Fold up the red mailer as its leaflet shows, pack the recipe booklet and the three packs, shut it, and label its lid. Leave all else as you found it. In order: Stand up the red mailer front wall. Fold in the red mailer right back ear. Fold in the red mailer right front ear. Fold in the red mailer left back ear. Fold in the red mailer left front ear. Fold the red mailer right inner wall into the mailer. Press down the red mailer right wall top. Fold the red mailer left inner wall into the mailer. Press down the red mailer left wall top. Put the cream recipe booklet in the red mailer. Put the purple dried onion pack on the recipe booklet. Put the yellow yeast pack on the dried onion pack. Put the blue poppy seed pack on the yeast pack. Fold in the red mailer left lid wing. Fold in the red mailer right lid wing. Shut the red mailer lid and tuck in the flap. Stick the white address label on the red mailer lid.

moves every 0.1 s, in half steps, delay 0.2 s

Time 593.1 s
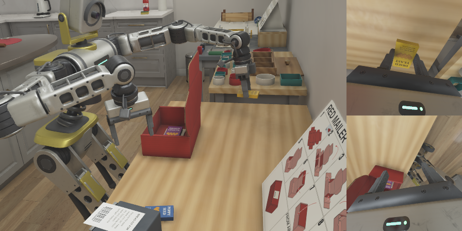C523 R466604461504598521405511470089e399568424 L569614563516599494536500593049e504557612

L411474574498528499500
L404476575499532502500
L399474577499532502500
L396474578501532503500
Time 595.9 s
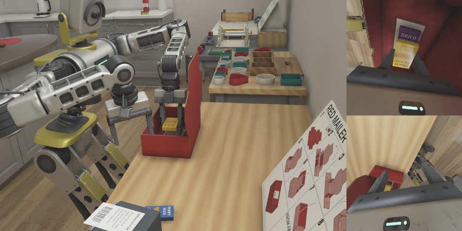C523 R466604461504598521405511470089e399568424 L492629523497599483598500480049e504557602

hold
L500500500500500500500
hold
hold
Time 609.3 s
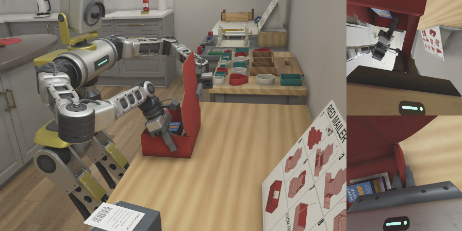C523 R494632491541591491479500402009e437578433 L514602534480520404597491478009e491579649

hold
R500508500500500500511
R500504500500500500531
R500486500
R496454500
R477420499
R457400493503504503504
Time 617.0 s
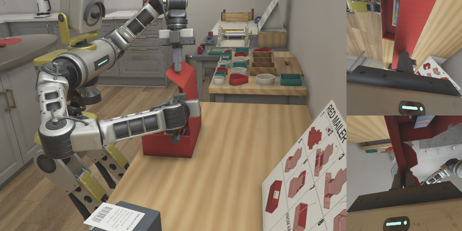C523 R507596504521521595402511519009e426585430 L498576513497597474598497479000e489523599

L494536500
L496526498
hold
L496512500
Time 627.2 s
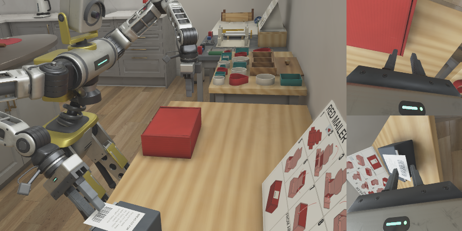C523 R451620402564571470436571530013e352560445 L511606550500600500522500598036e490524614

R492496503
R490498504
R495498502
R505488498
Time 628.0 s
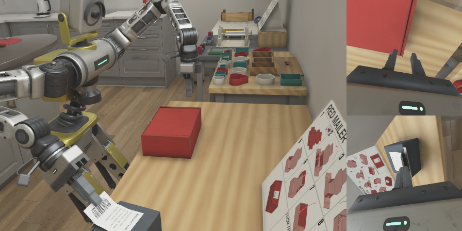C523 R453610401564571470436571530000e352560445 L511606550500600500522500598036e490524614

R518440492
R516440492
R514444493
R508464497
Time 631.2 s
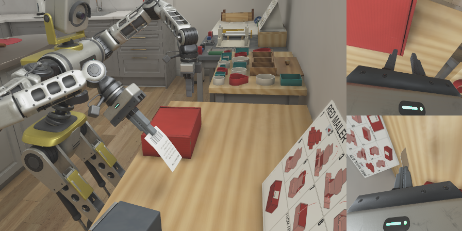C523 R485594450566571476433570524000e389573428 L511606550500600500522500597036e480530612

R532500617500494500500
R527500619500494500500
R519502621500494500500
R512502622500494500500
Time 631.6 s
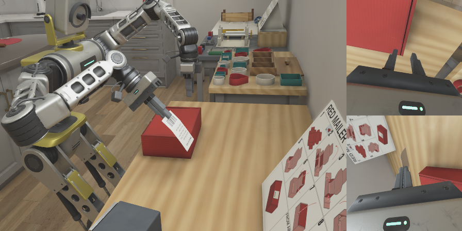C523 R494593478567571479432570520000e414576432 L511606550500600500522500597036e480530612

R505502623500494500500
R499502623501494498500e595484569
R491504622501494498500e583456567
R483504614502494501500e571430568 Le501504503
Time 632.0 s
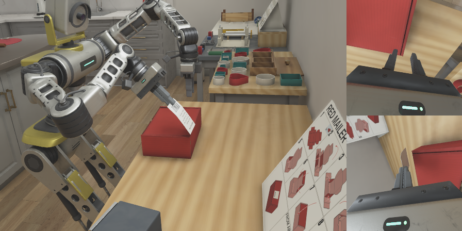C523 R495594502568571482432571518000e437576446 L511606550500600500522500597036e480530612

R484504591501494503500e551436560
R489502563e532448548 L500498500
R493504532500498500500
hold
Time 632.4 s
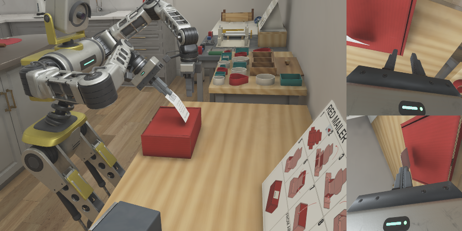C523 R492595522569571484431571516000e449563458 L511606550500600500522500597036e480530612

hold
hold
hold
R500518500
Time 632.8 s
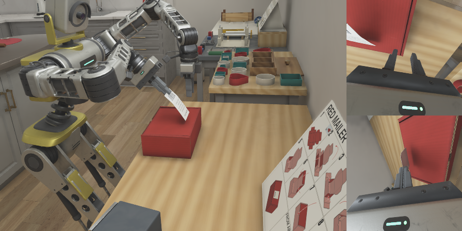C523 R492595523569571484431571515000e449562460 L511606550500600500522500597036e480530612

R500534500
R493536501
R485532505 L499502493
R478534506e501504503 L491508459e501500461
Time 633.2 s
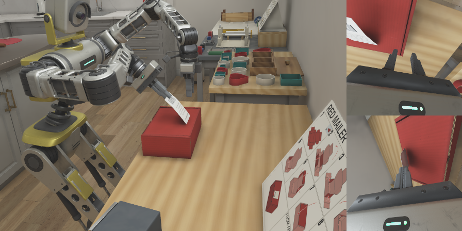C523 R491600523569571484431571516000e450565459 L511606550500600500522500597036e480530612

R476536505e503494503 L481516421500498500500
R477534503e504498506 L476522401
R481534503e504510506 L476524401
R488532504 L479530414
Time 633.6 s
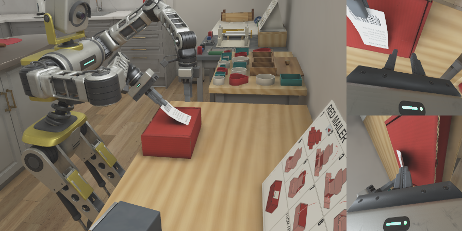C523 R486607524569570484431571515000e450566460 L507609536500600500521500598036e481531599

R492526503501500503500 L481538430497500501500
R496514500 L487536453
R498504499500500500516 L492530477
L497526492
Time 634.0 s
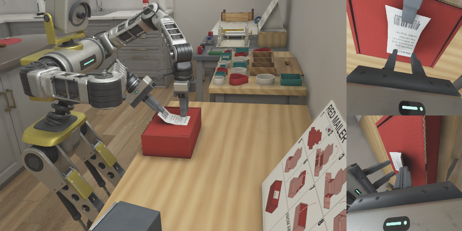C523 R485613524569571485431570516000e451568461 L504616521499600500521500598036e481538586

R497500501 L501522498
R493498501e501492503 L500512500
R481492499500498504505e497476497 L500510500
R462480476504498521500e473446467
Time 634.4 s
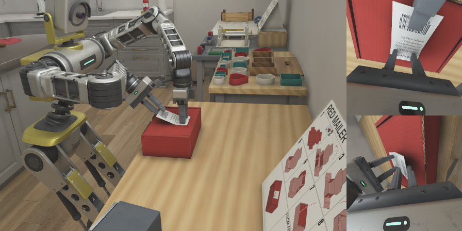C523 R484613525569571485431571516016e451568461 L503619520500600500521500598036e481540584

R447470446507496540504e437446427 L500508500
R449470425517488548500e395474394 L493492501
R460478412525482549504e364506383 L486476503
R469480403523480544500 L469474507
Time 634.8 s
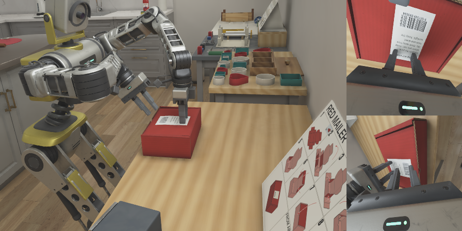C523 R474608515550586492415551516025e438559447 L502619520500600500521500598036e481539584

R474478396517478542505 L452490511
R482478393511476535500 L459510509
R489480391507476525504 L481522505
R490482392505476519500 L495524502
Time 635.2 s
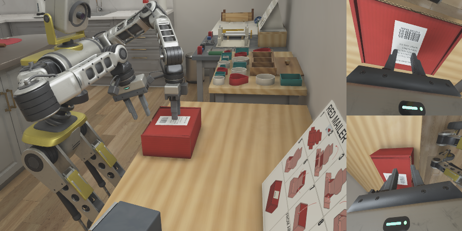C523 R468602490520597512402519504038e412563432 L494617522500600499521501598036e479534587

R492482395503478519500 L497518501
R495486413502482516500 L493496501
R497492438500486511500 L483476504
R499496467500492506500 L469472507
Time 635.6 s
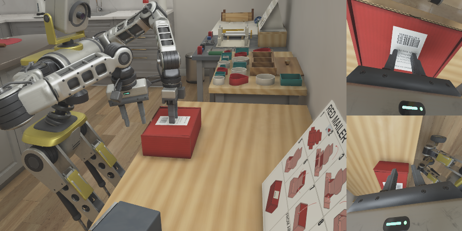C523 R466599470506598518401508490038e401565429 L493619522500600500521501598036e479535587

R498498488499496502503 L452488511
L459508509
L479520504
L493524501
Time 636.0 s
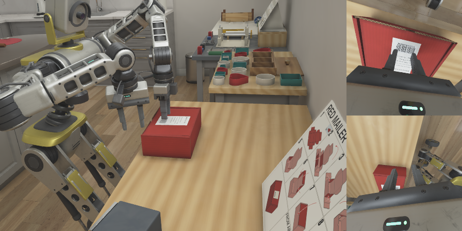C523 R466598467504598518401506487041e401565429 L485617524500600499521501598036e477530589

L497524501
L500514500
hold
hold
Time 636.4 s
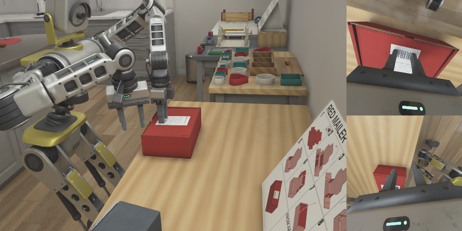C523 R466598467504598518401506487041e401565429 L485620524500600499521501598036e478531588

hold
hold
R503500499
hold
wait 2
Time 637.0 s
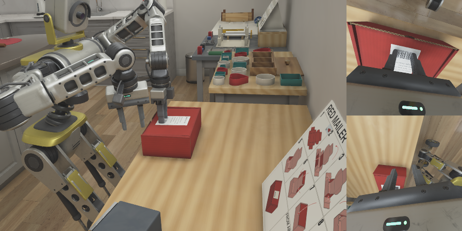C523 R466598467504598518401506487041e401565429 L485620524500600500521500598036e478531588

L500490500
L502468505500504500505
L507434531496518498500e490464550
R500500500 L509414562493536497505
L514428592491546496500
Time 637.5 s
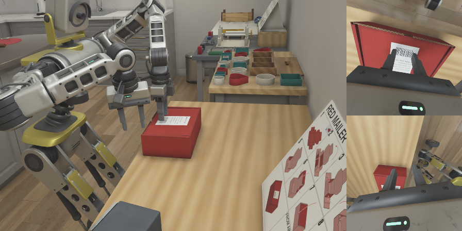C523 R466598467504598518401506487041e401565429 L485610529501600498530502595046e477528593

L515454610492548499505
L515474621491548501500
L513482625492548499504
L513486625492548499500e472534640
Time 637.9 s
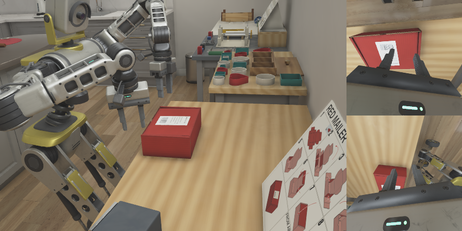C523 R466598467504598518401506487041e401565429 L489601553500600490562508578055e476525622

L515488621492546499503e464542630
L513490600494538500500
R500500500 L508492579496530500500
L508494560498522499500
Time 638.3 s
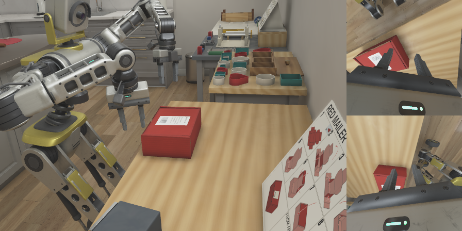C523 R466598467504598518401506487041e401565429 L491598574498599484581511557058e469534650

L507496546498518499500
L504498528
L502500510500502500503
L500500500502500501500
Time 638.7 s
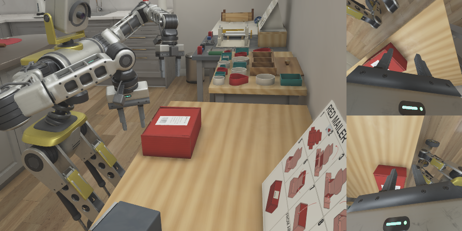C523 R466598467504598518401506487041e401565429 L492597584496598482588512545058e465540659

hold
hold
hold
hold
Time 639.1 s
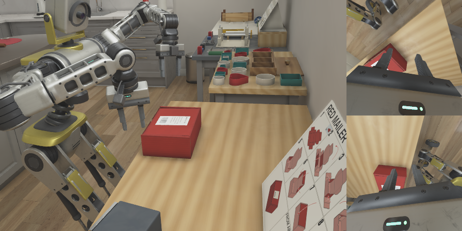C523 R466598467504598518401506487041e401565429 L492597584496598483588512545061e465540659

hold
hold
hold
hold
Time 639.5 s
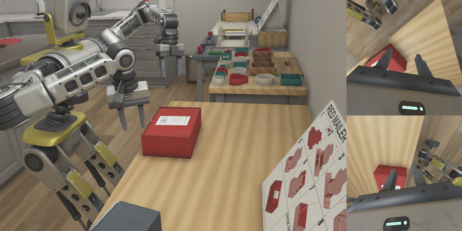C523 R466598467504598518401506487041e401565429 L492597584496598483588512546061e465540659

hold
hold
hold
hold
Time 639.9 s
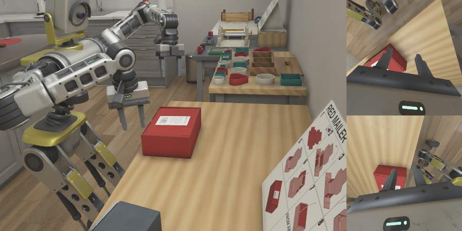C523 R466598467504598518401506487041e401565429 L492597584496598483588512546061e465540659

done
